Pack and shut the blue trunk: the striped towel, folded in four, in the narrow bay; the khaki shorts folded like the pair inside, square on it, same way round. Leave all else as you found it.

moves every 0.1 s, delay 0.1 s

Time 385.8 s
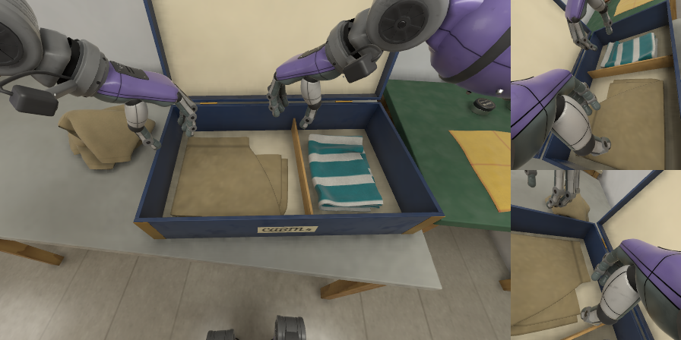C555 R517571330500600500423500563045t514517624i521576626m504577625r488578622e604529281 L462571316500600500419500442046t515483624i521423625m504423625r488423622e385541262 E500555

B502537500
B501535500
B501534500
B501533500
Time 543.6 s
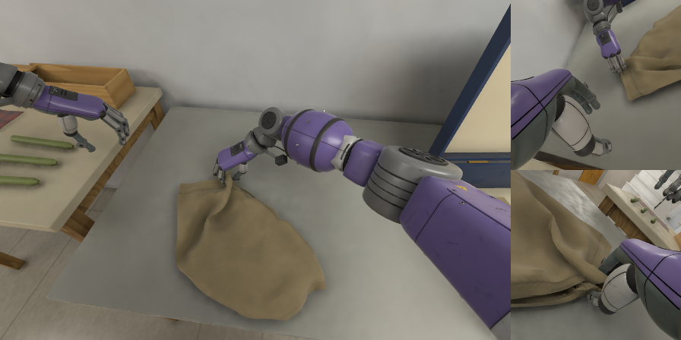C550 R482626344487599503402488482004t516542621i521561625m504561624r487558622e554564294 L414585340500600500410500457050t515486624i521421625m504421625r487421622e382533260 E500550

Rt501508497
Ri500491497m500498499r500499500
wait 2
R499496501
R499492501
R498490501
R498489502
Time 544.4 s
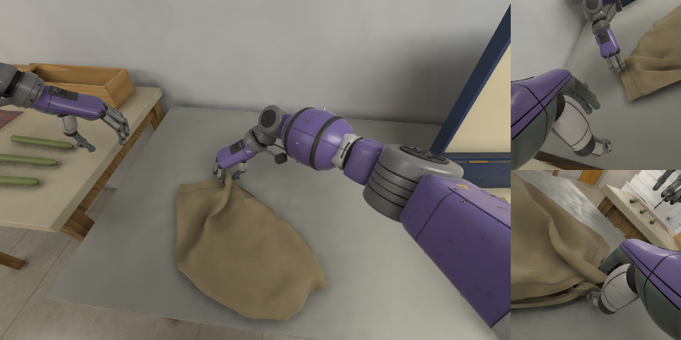C550 R482624344487599503402488482004t516542621i522560625m504561624r487558622e554562295 L414585340500600500410500457050t515486624i521421625m504421625r487421622e382533260 E500550

R498489502
R497490501
R498490501
R498489501e500491504
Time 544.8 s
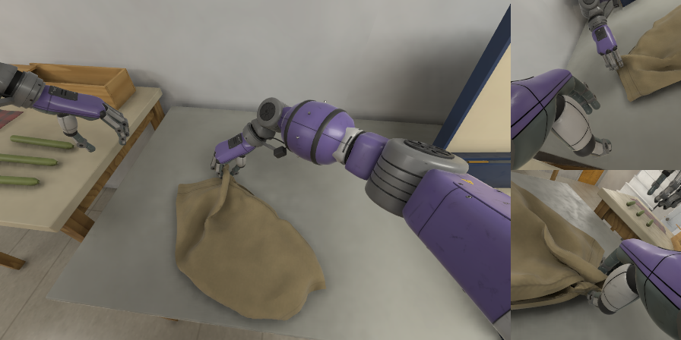C550 R481620345487599503402488482004t516542621i522560625m504561624r487558622e555560295 L414585340500600500410500457050t515486624i521421625m504421625r487421622e382533260 E500550

R498489502500500499500
R497489501500501498500
R496488500500501498500
R497488501501501497500
